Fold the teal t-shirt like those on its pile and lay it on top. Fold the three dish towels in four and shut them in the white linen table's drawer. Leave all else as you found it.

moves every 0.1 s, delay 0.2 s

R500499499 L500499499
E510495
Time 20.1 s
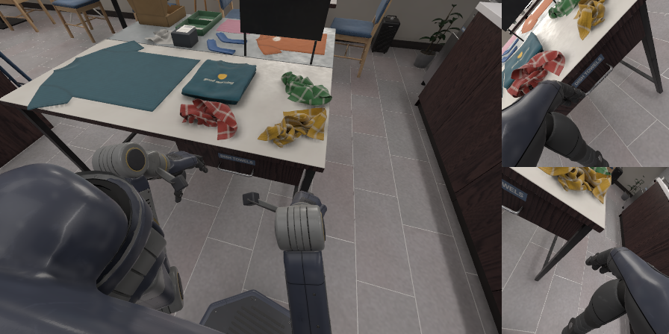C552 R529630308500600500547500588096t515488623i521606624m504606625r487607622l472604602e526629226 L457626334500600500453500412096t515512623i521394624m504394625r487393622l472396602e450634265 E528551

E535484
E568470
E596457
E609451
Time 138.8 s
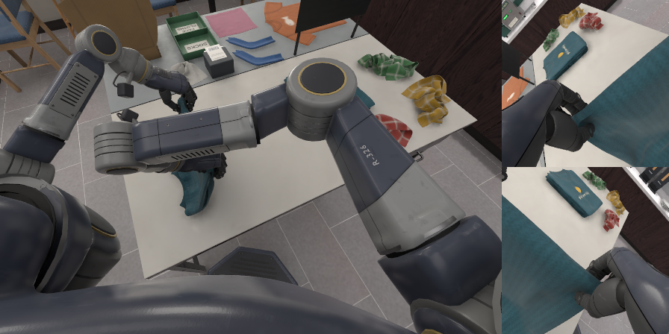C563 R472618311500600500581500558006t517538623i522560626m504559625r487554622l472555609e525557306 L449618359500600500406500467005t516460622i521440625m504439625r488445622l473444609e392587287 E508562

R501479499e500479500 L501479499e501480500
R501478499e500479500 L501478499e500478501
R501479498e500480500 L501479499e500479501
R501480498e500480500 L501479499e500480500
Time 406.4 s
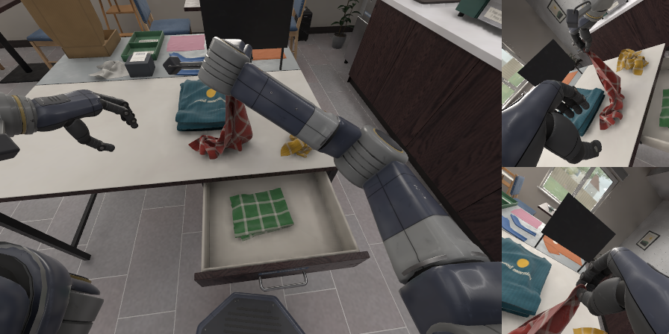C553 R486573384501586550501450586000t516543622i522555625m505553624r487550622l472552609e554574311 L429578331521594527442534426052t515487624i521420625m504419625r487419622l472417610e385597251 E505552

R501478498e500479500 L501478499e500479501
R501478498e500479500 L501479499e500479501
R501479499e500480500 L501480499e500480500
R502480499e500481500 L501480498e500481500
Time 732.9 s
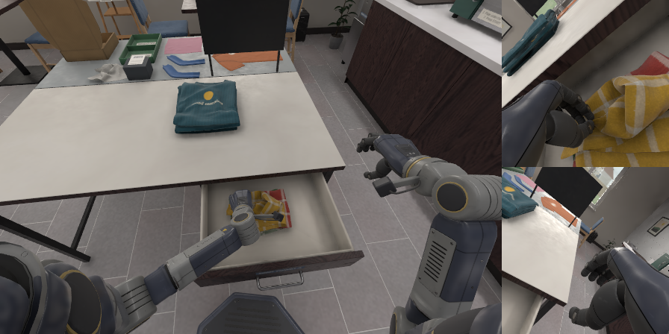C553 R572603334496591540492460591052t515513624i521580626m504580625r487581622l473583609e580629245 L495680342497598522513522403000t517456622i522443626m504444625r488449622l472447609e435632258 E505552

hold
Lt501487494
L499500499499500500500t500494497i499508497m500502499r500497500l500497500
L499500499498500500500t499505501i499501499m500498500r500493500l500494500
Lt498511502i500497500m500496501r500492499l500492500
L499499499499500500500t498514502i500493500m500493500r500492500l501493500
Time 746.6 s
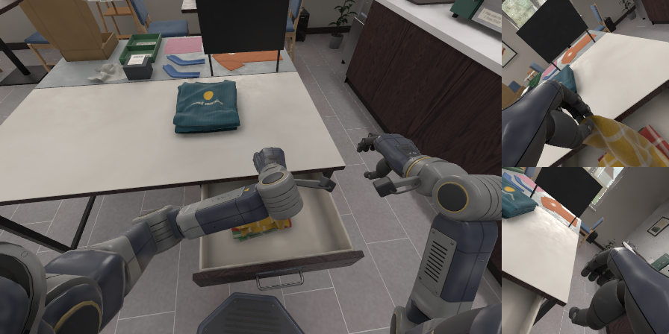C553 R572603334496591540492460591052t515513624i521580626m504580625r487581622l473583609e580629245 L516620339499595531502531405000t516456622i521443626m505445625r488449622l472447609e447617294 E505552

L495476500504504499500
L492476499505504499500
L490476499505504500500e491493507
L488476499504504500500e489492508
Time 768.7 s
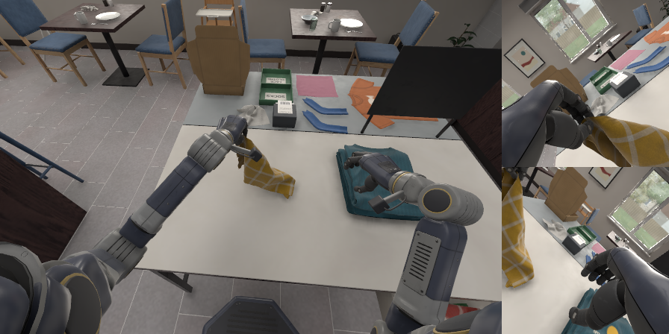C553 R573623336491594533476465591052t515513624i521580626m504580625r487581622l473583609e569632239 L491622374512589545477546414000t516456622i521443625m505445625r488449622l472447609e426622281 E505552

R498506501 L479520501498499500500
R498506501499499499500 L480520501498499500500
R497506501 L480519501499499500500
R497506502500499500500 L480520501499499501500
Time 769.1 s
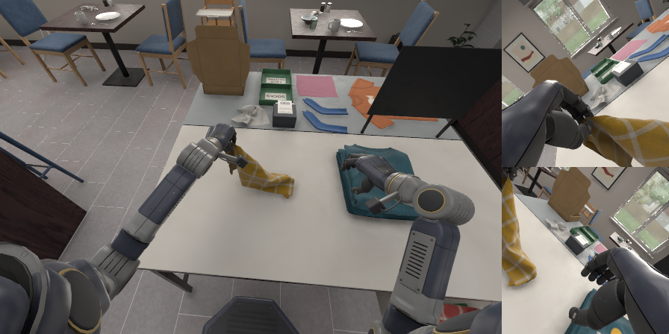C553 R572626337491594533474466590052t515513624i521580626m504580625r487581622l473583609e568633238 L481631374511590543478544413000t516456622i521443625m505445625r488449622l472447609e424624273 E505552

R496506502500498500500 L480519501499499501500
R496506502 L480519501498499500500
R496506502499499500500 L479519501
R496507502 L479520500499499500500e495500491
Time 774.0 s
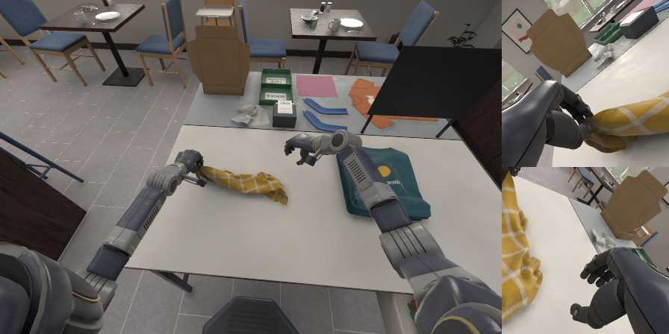C553 R541655381489598513436483575042t515518624i521575625m504575625r487576622l472578609e583612281 L448664377507593537483538409000t516456622i521443625m505445625r488449622l472447609e416625259 E505552

R496504475498514499500t500502500m500498500r500498500l500498500e500515478
R495506475497516499500t500506500i500497500
R495509477497516499500t500501500i500499500m500498500r500498500l500498500
R495511479497516499500t500505500i500497500
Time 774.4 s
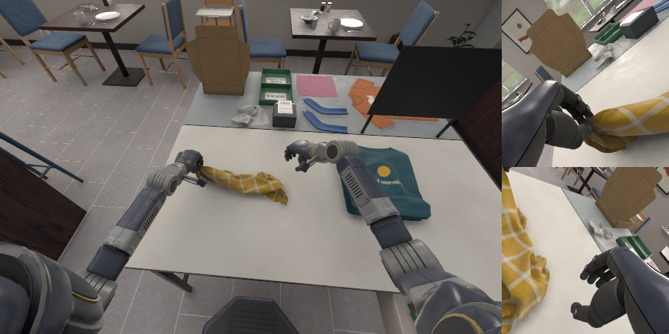C553 R540656373492599512449486585037t515521624i521573625m504574625r487574622l472576609e583618273 L448664377507593537483538409000t516456622i521443625m505445625r488449622l472447609e416625259 E505552

R495512480496516499500t500500501i500499500m500498500r500498500l500498500
R496514482496516498500t500504500i500497500
R496515484497516498500t500499500i500499500m499500500r500498500l500498500
R496516485498515499500m500498500
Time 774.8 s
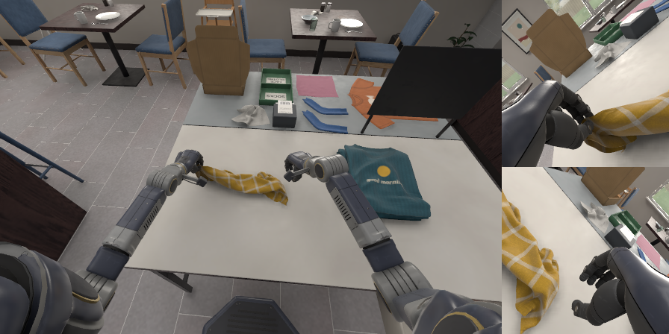C553 R538661364496600508471491595032t515524624i521570625m504572625r487572622l472574609e578625264 L448664377507593537483538409000t516456622i521443625m505445625r488449622l472447609e416625260 E505552

R497517487498515499500
R497521488497514499500
R497524490497511500500
R498522493498508500500
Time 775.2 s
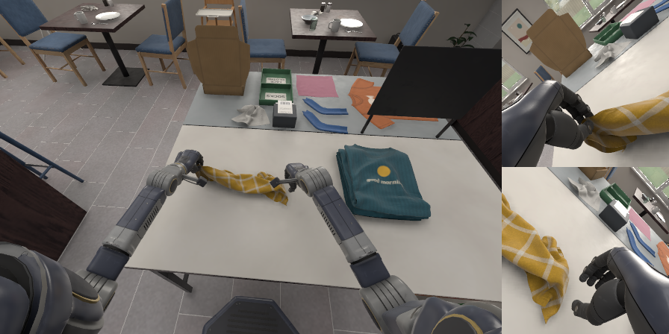C553 R536668358499600505494495600031t515524624i521569625m504570625r487570622l472572609e571629258 L448664377507593537483538409000t516456622i521443625m505445625r488449622l472447609e416625260 E505552

R499517496499505500500
R500509497
hold
R501500499
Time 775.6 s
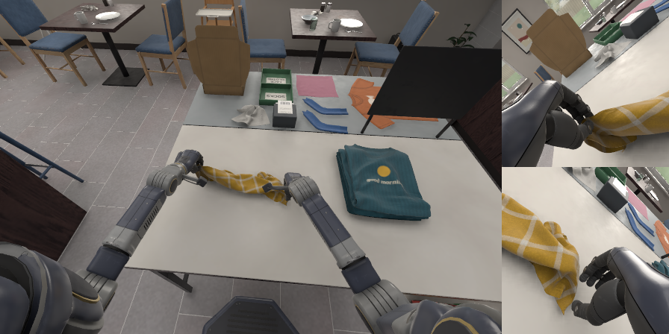C553 R535677355500600502507498600031t515524624i521569625m504569625r487570622l472572609e568630256 L448664377507593537483538409000t516456622i521443625m505445625r488449622l472447609e416625260 E505552

hold
hold
R500502499
R500505499
R501509499
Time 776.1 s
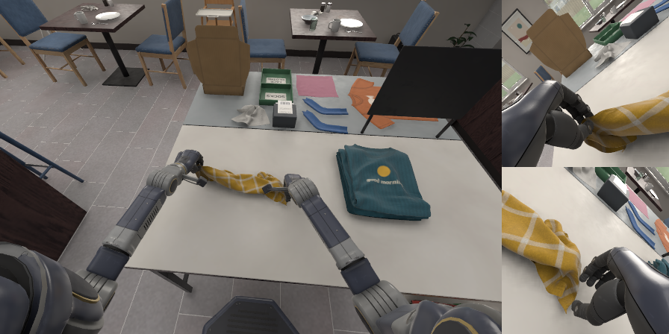C553 R535678354500600502507498600031t515524624i521569625m504569625r487570622l472572609e568630256 L448664377507593537483538409000t516456622i521443625m505445625r488449622l472447609e416625260 E505552

R501511500
R501512500
R501512499
R500510499
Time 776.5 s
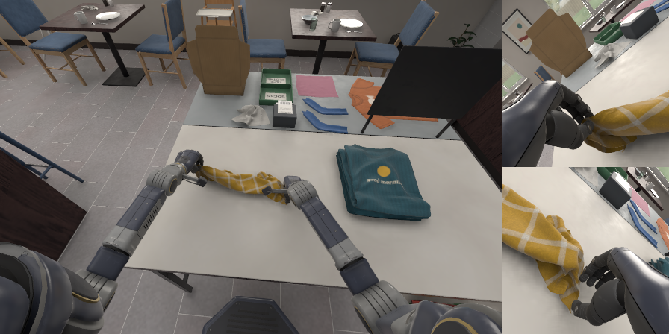C553 R535682355500600502507498600031t515524624i521569625m504569625r487570622l472572609e568630256 L448664377507593537483538409000t516456622i521443625m505445625r488449622l472447609e416625260 E505552

R500507499
hold
Rt500501500
Ri501501500
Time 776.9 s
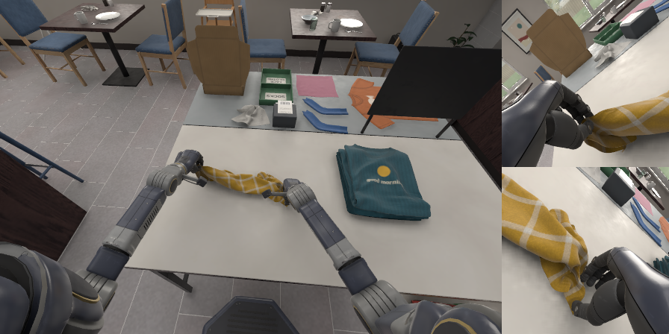C553 R535686355500600502507498600031t515523624i521569625m504569625r487570622l472572609e568630256 L448664377507593537483538409000t516456622i521443625m505445625r488449622l472447609e416625260 E505552

hold
Rt500503500i500499500m500498500r500498500l500498500
Rt501508498i500496499r500494500l500494500
Rt501516496i499492498m500496499
Rt502520494i500489497m500495498r500495500l500495500
Rt501514496i500492498
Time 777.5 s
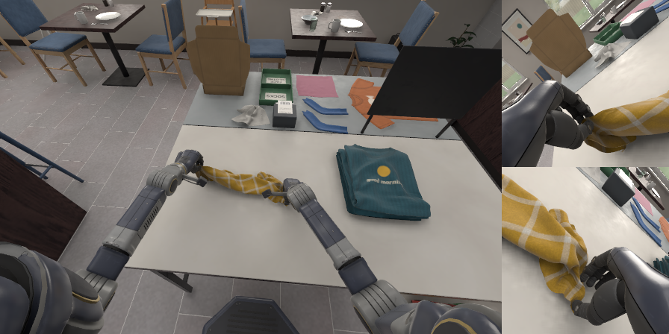C553 R535687355500600502507498600027t515526624i521568625m504568625r487568622l472570609e568630257 L448664377507593537483538409000t516456622i521443625m505445625r488449622l472447609e416625260 E505552

Rt501508498i500495499m500497499r500497500l500497500
Ri500496499m500497500
Rt500504499i500495499m500497500r500497500l501497500
Rt500506498i500495499m500497500
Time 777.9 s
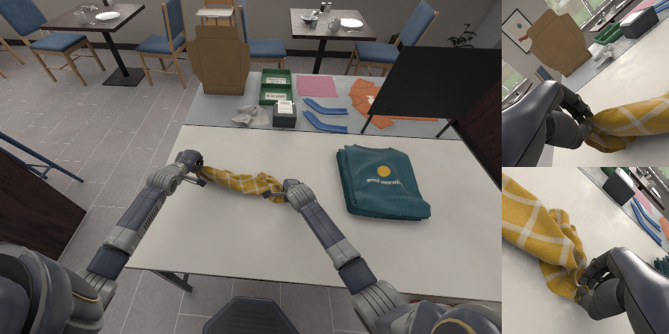C553 R535687355500600502507498600004t516543620i521559623m504563623r487563622l472565609e567630256 L448664377507593537483538409000t516456622i521443625m505445625r488449622l472447609e416625260 E505552

Rt501507498i499494499m500497500r500497500l500497500
Rt501507498m500497500
Rt501507498i499493499r500497500l500498500
Rt502509497i500493498m500497499r500497500l500497500
Ri500492498m500496499
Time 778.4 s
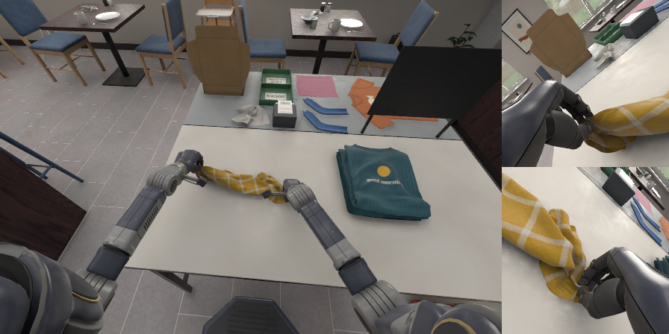C553 R535687355500600502507498600000t515544620i521557624m504559624r487559622l472561609e568630256 L448664377507593537483538409000t516456622i521443625m505445625r488449622l472447609e416625260 E505552

Rt502510496r500498500l500498500
Ri500491497m500496499l500498500
Rt502511496m500496499r500498500
R500501499
Ri499491497m500496499l500499500
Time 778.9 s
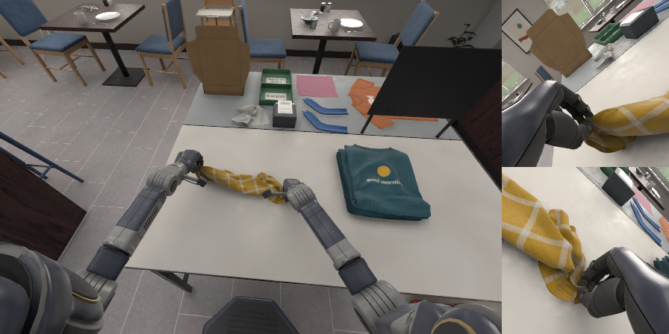C553 R535687355500600502507498600000t516544621i521556624m504558624r487555622l472557609e568630256 L448664377507593537483538409000t516456622i521443625m505445625r488449622l472447609e416625260 E505552

Rm500495498r500499500
Rt502511495
Rt502512495r500499500l500499500
hold
hold
R501500499i499490496
hold
R500499499
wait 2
R501495498501500500500
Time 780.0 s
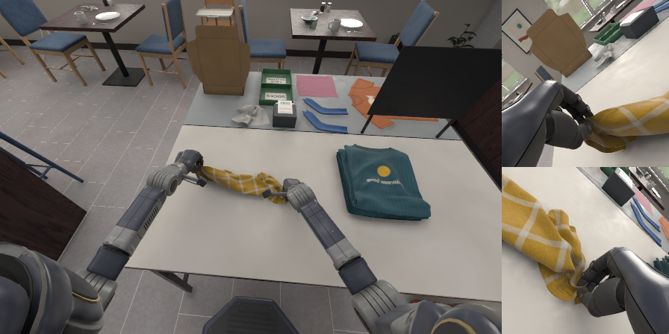C553 R535687355500600502507498600000t515544621i521556625m503557624r487553622l472555609e568630256 L448664377507593537483538409000t516456622i521443625m505445625r488449622l472447609e416625260 E505552

R502489498502500500500e503500497
R502483498504500499500
R503479498505499499500
R503478497505498500500
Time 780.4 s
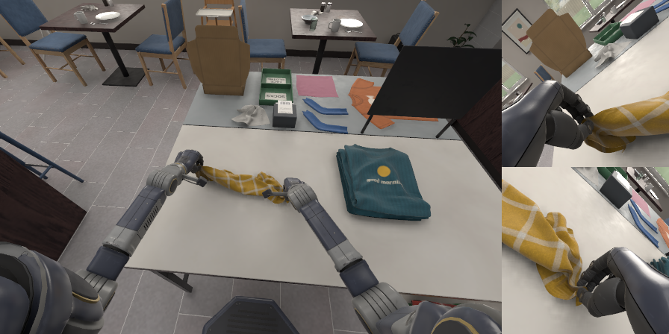C553 R536684355500600504507496600000t515544621i521556625m503557624r487553622l472555609e568631255 L448664377507593537483538409000t516456622i521443625m505445625r488449622l472447609e416625260 E505552

R503478498505499500500
R503478498505499500500
R502478497505499500500
R502482498504499499500
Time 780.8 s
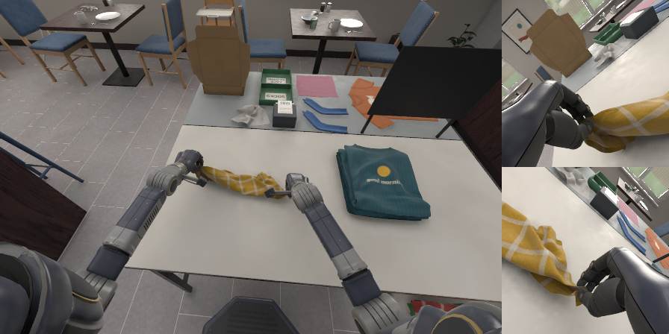C553 R537674354501599512505488599000t515544621i521556625m503557624r487553622l472555609e567632251 L448664377507593537483538409000t516456622i521443625m505445625r488449622l472447609e416625260 E505552

R502488498503499499500
R502494499502500500500
R501497499
hold
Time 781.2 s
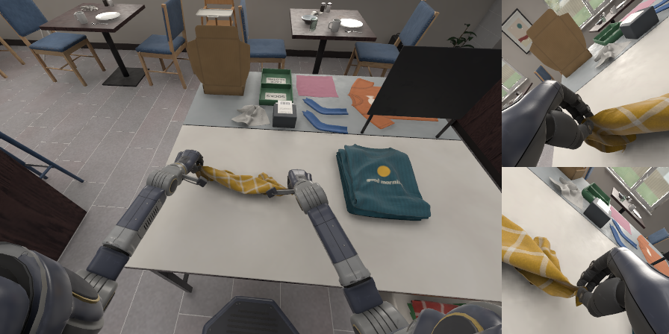C553 R537667354501599517504483598000t515544621i521556625m503557624r487553622l472555609e565633247 L448664377507593537483538409000t516456622i521443625m505445625r488449622l472447609e416625260 E505552

hold
hold
R501494501501500500500 L501495500
R502488503503500500500 L502489502
R503480505504500500500 L502482504501501500500
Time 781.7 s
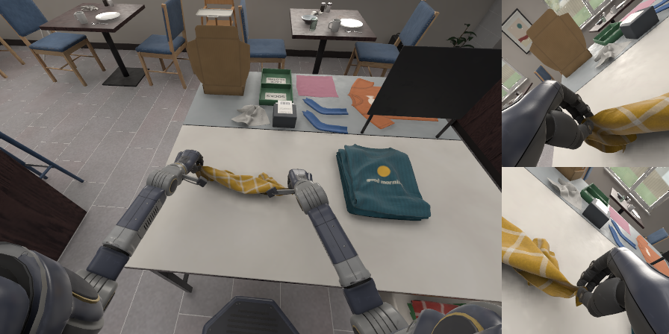C553 R537667354501598517504482598000t515544621i521556625m503557624r487553622l472555609e565633247 L448664377507593537483538409000t516456622i521443625m505445625r488449622l472447609e416625260 E505552

R505475507505500500500 L502478506502502500500
R505473508505500500500 L502477507503502500500
R505474507505500500500 L503476507
R504474507505500500500e509497509 L503476507502501499500
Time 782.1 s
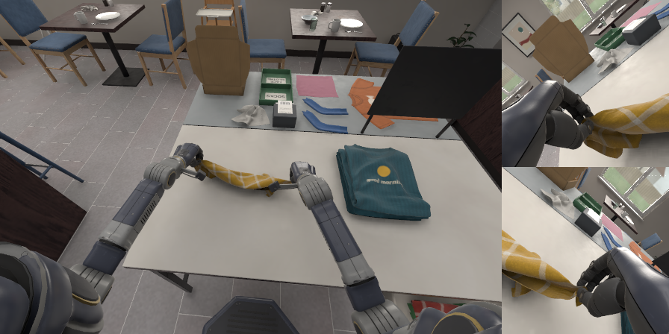C553 R539658357501597524504476597000t515544621i521556625m503557624r487553622l472555609e566632248 L449657380508592538482539410000t516456622i521443625m505445625r488449622l472447609e414623262 E505552

R504473508506500499500 L503475507502501499500
R504473508505500499500 L503475507503501499500
R503474508504500500500 L503475507503501499500e492491511
R503473508505500500500 L502475508503501499500e492490512
